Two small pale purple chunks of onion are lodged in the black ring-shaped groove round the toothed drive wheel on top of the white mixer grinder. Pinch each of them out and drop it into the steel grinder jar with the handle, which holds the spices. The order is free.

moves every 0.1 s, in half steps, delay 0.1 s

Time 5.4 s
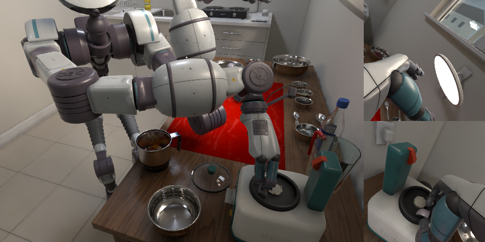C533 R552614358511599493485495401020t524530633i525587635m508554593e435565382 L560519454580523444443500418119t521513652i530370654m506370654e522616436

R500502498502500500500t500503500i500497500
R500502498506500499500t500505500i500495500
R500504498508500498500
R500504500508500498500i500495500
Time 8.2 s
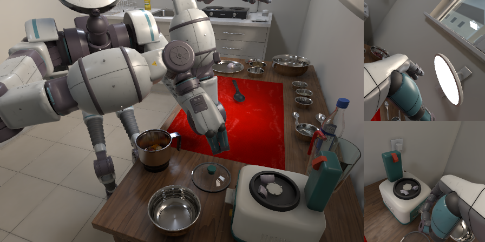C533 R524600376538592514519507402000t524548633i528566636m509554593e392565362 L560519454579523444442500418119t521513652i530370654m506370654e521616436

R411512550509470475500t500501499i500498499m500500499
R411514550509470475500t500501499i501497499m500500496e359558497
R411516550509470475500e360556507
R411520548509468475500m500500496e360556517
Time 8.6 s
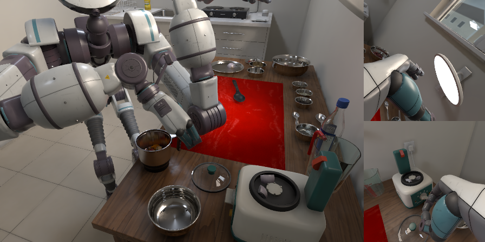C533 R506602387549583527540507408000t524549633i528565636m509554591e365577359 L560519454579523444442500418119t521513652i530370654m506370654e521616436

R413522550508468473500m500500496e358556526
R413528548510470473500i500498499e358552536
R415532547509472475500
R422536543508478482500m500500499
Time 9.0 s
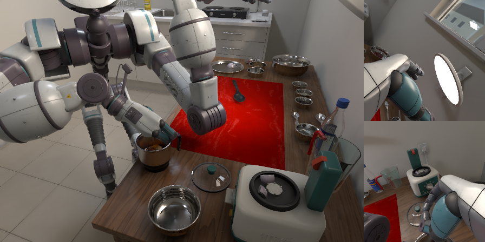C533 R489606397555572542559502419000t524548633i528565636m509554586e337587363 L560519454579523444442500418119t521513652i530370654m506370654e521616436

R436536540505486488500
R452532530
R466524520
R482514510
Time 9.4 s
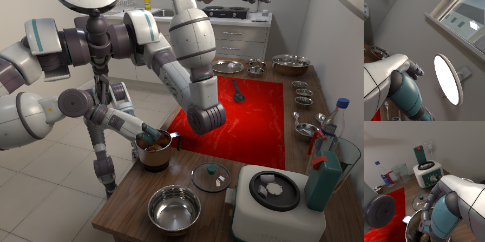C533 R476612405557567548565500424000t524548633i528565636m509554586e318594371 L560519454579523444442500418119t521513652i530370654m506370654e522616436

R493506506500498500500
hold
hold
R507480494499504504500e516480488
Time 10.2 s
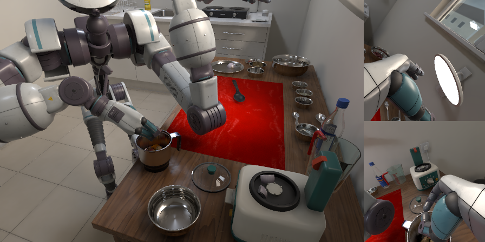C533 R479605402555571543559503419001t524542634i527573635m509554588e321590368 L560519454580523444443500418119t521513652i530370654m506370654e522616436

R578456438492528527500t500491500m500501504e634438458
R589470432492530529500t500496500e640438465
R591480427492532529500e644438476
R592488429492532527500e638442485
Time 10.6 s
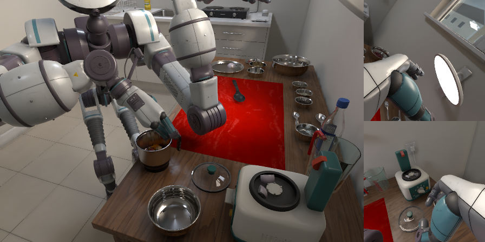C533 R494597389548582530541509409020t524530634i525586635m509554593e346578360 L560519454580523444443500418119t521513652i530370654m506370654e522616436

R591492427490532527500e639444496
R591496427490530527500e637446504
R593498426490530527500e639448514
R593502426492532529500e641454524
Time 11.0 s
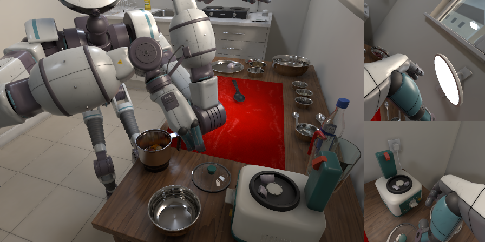C533 R512596373537592517519510402020t524529633i525587635m509554593e374566359 L560519454580523444443500418119t521513652i530370654m506370654e522616436

R593504426490532527500e646456535
R593512426490532527500e646462545
R590520427490530525500e640472553
R576530439493524520500e615488551
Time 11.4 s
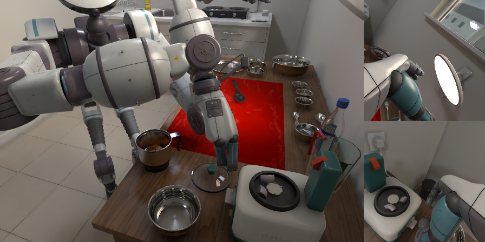C533 R531598358520598506496507400021t524529633i525587635m509554593e403558365 L560519454580523444443500418119t521513652i530370654m506370654e522616436

R558538451493516512500
R539536464493508506500
R525528476
R511516487
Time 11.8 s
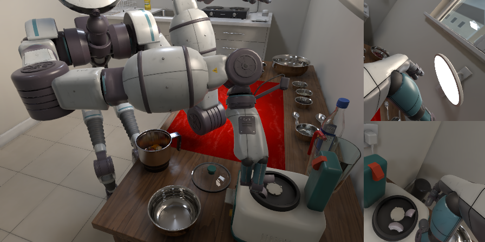C533 R541604348512599502486503401021t524529633i525587635m509554593e422557374 L560519454580523444443500418119t521513652i530370654m506370654e522616436

hold
R500502500
R500502500500500500500
hold
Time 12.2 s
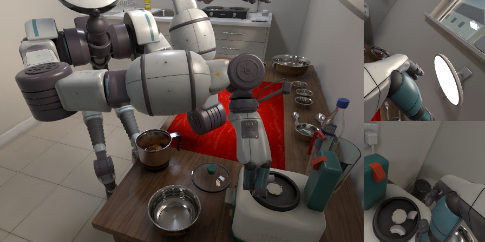C533 R542605348512599501486502401021t524529633i525587635m509554593e424558375 L560519454580523444443500418119t521513652i530370654m506370654e522616436

hold
R506504501500504500500
R510506500502508500500
R515508501502510500500
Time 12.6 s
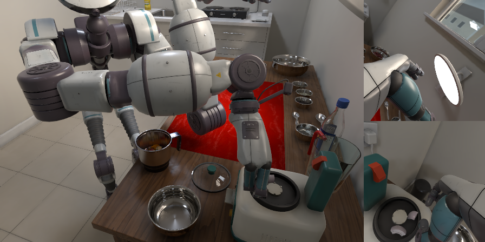C533 R543606347512599501484503401021t524529633i525587635m509554593e424558375 L560519454580523444443500418119t521513652i530370654m506370654e522616436

R514510497502512500500
R516518498502516500500
R520526499502522500500
R516526500500516500500
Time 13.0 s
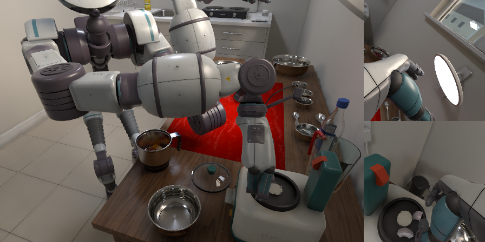C533 R546609347513599502474505404021t524529633i525587635m509554593e430560378 L560519454580523444443500418119t521513652i530370654m506370654e521616436

R508522500500508500500
R500516498
R498510500
R500508500
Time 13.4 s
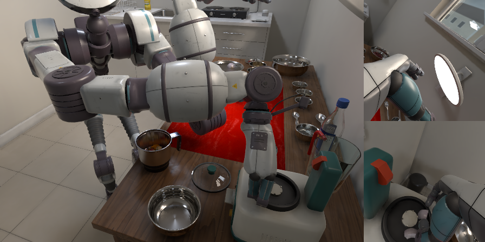C533 R548613347513599501468505405021t524529633i525587635m509554593e434563381 L560519454580523444443500418119t521513652i530370654m506370654e521616436

R500506500e502496500
hold
hold
hold
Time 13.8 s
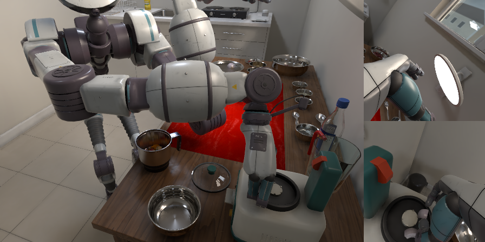C533 R548614347513599501468505405020t524529633i525586635m509554593e434563381 L560519454580523444443500418119t521513652i530370654m506370654e521616436

Rt500504500i500497501
R500502502t500505500i500496501
Ri500495501
Rt500503500i501495500
R502502500i501495500
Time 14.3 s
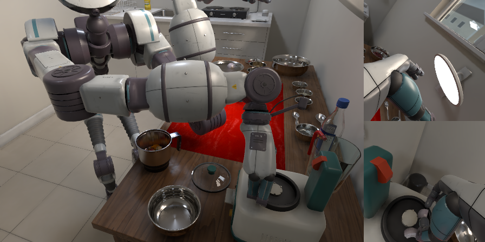C533 R547613347513599501468505405014t524534634i526582635m509554593e434562381 L560519454580523444442500418119t521513652i530370654m506370654e521616436

Rt500502500i501495500
Rt500502499i500495500
Rt500503499i500495500
Rt500503500i500495500
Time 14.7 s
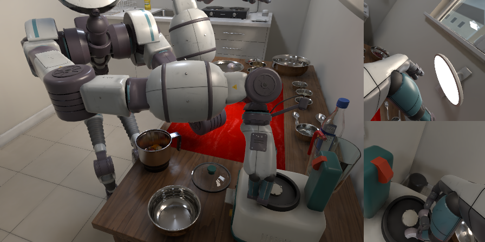C533 R548614347513599501468505405008t524537633i527575635m509554593e434563381 L560519454580523444442500418119t521513652i530370654m506370654e521616436

Rt500499500i500499500
R500500500t500501499i500498499m500500498
R500496500t500503498i500498498m500499496
R500486500t501505498i501497498
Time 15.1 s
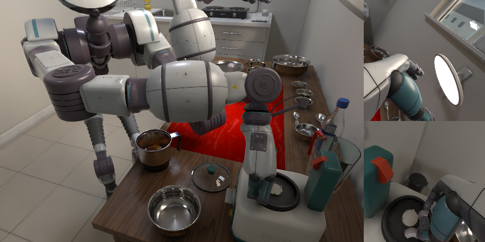C533 R548614347513599501468505405008t524536633i527574635m509554592e434563381 L560519454580523444442500418119t521513652i530370654m506370654e521616436

R500476500i501496499m500500496
R500468500m500500496
R498460500t500504499m500500496
R495450503500498498500m500500496e493468496
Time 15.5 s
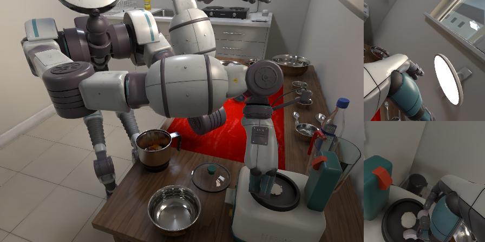C533 R548608347513599501468505405007t524537633i527574636m509554587e434561381 L560519454580523444443500418119t521513652i530370654m506370654e521616436

R477450518501490494500e455452474
R455456533501484487500i500496498m500500497e414458451
R433474545504478483500e384484435
R424490553505472478500m500501498e373510434
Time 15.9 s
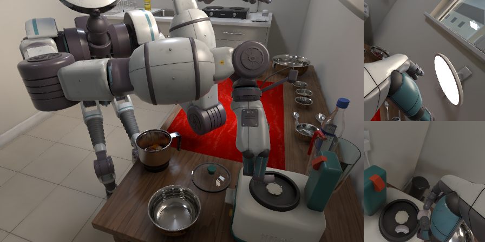C533 R542599352519598502476507403007t524536634i527574636m509554583e425553376 L560519454579523444442500418119t521513652i530370654m506370654e521616436

R423500555505468478500e368530439
R423504555505468478500e371550449
R425508555507468478500e373554458
R425508555507468476500
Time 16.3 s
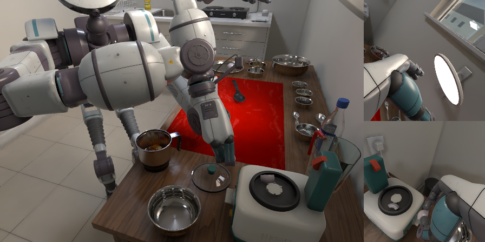C533 R527599364533594509499510401007t524536634i527574636m509555581e400558364 L560519454579523444442500418119t521513652i530370654m506370654e522616436

R425510555507468476500
R425514555507468478500
R426514553505468478500e376550490
R427514555505468476500e378548498
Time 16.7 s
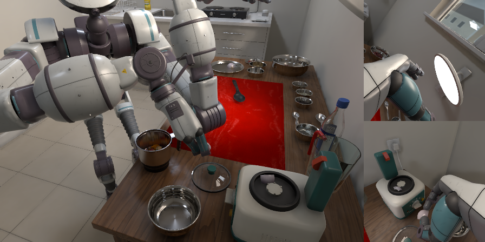C533 R512601375544587521523511403007t524536634i527574636m509555581e375568359 L560519454579523444442500418119t521513652i530370654m506370654e521616436

R425514555505468476500e376550505
R425518555507468476500e376552513
R426518553507468476500e378550521
R428522552507468476500e379548527
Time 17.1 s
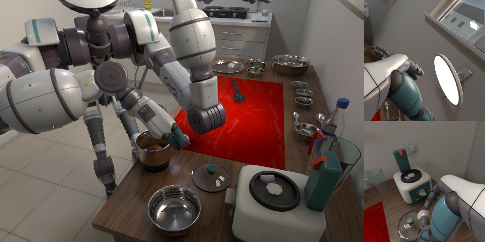C533 R498603387552579533545508411007t524536634i527574636m509555581e351577360 L560519454579523444442500418119t521513652i530370654m506370654e521616436

R429526554505468476500e385548534
R429530554505470476500e386542540
R434534551504476483500e402532538
R443536545504486489500e423524533
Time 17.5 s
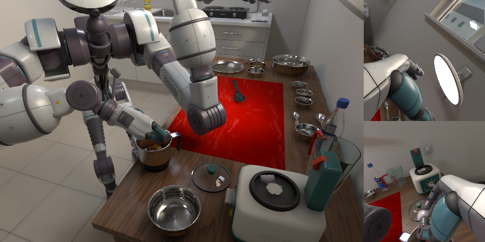C533 R483608399555569546563501423007t524536634i527574636m509555581e327586366 L560519454579523444442500418119t521513652i530370654m506370654e521616436

R457532535503492495500
R469524526
R482514512
hold
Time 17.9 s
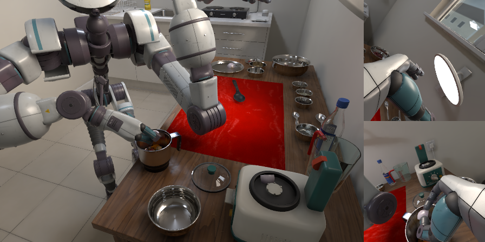C533 R475613406555567550567500426007t524536634i527574636m509555581e316590371 L560519454579523444442500418119t521513652i530370654m506370654e521616436

hold
hold
Rt500502499i500498499
Rt500499500i500499500
Ri500501500
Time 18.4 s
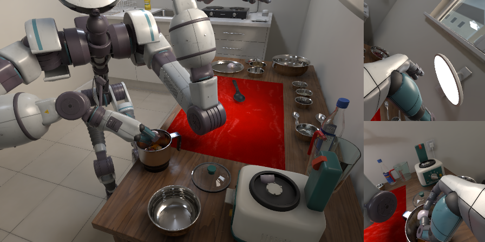C533 R475614406555567550567500426007t524536634i527574636m509555581e315591372 L560519454580523444442500418119t521513652i530370654m506370654e521616436

Rt500499500
Rt500499500i500502500
Rt500497500i499507500m500499505
Rt500494501i499510500m500500507
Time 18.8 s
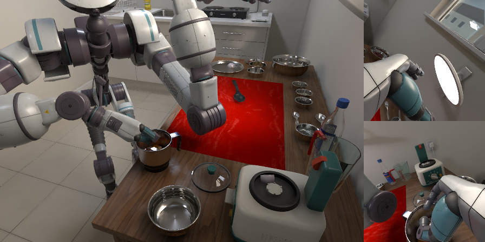C533 R475614406555567550567500426009t524535634i527575636m509555581e315591372 L560519454580523444442500418119t521513652i530370654m506370654e521616436

Rt500491500i498511499m500500508
Rt500493501i499508500m500500506
Rt500498499i499504499m500500504
Rt500501499i500502500m500500503
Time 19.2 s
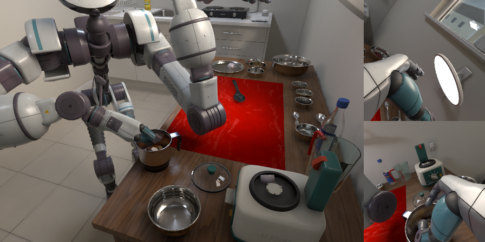C533 R475614406555567550567500426023t524527634i525587635m509554590e315591372 L560519454580523444442500418119t521513652i530370654m506370654e521616436

hold
hold
hold
R504490499498498500500
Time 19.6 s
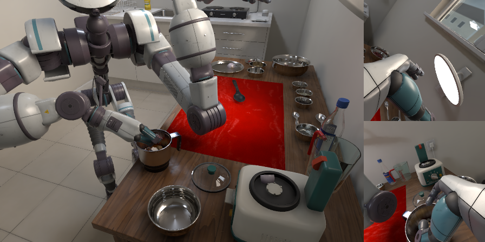C533 R475614406555567550567500426023t524527633i525588635m509554593e315591372 L560519454580523444442500418119t521513652i530370654m506370654e521616436

R511472493494496501500
R525454486491490504500
R540440476485484508500
R559440463482478510500e573432462
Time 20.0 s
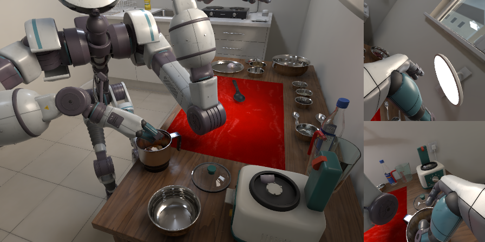C533 R477609404553569549570498428023t524527633i525588635m509554593e318587369 L560519454580523444443500418119t521513652i530370654m506370654e521616436

R577450451478476511500e592434462
R589464444478474511500e603444465
R593476443476474512500e610456472
R595484440476474512500e610464478
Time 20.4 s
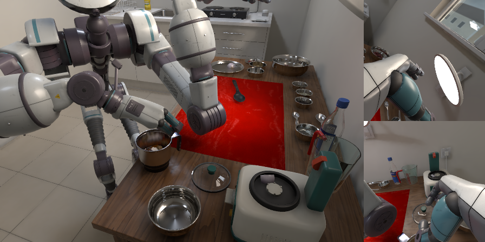C533 R491599395539580547581495442023t524527633i525588635m509554593e336574362 L560519454580523444443500418119t521513652i530370654m506370654e521616436

R595488440476474510500e614468485
R597492440476474510500e615472491
R595496440476474510500e616476497
R595498442476474510500e618480503
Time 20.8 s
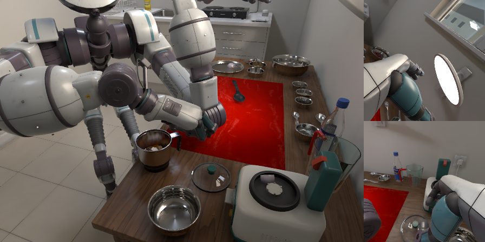C533 R510597383523589539591494460023t524527633i525588635m509554593e359567358 L560519454580523444443500418119t521513652i530370654m506370654e521616436

R595500440474474510500e622480510
R595502442474474510500e625480517
R595504442474476510500e629482525
R595510442474476510500e629484533
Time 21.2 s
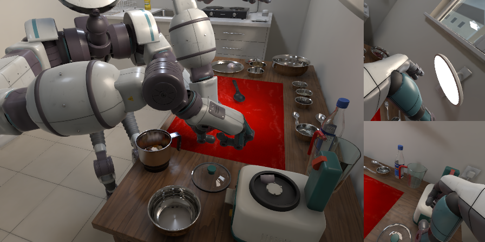C533 R529597370509596526598496479023t524527633i525588635m509554593e385563360 L560519454580523444443500418119t521513652i530370654m506370654e521616436

R595518442474476510500e633486542
R584526447478478509500e620494545
R566536458483486506500e594504539
R545536467490492502500e563510530
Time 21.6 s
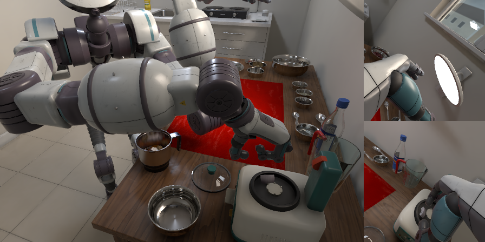C533 R547600358498599512600502497023t524527633i525588635m509554593e412561369 L560519454580523444443500418119t521513652i530370654m506370654e521616436

R529530477
R517522486
R509512494
hold
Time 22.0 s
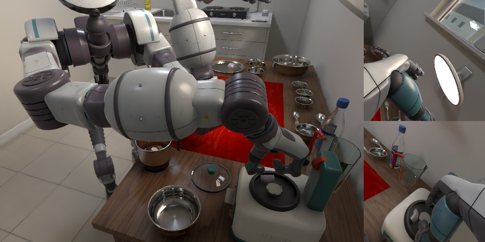C533 R555606353496600508600504501023t524527633i525588635m509554593e422563374 L560519454580523444443500418119t521513652i530370654m506370654e521616436

hold
hold
hold
R497508513500504498500
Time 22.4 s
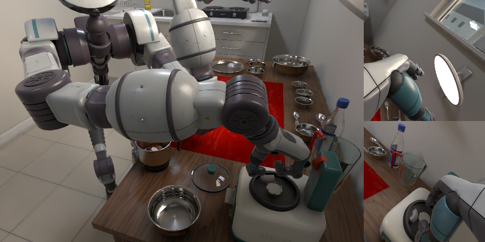C533 R555606353496600508600503501023t524527633i525588635m509554593e422563374 L560519454580523444443500418119t521513652i530370654m506370654e521616436

R495516524500506498500
R494524526500508498500
R497526521500508498500
R497528513
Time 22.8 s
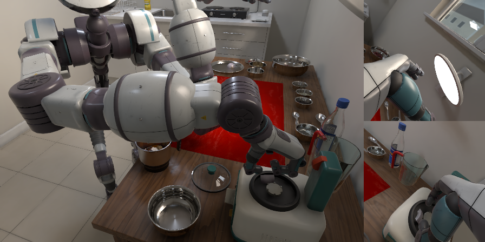C533 R554609356498600507600502497023t524527633i525588635m509554593e419565372 L560519454580523444442500418119t521513652i530370654m506370654e521616436

R499524506
R500516500500500498500
R500510500
R500508500
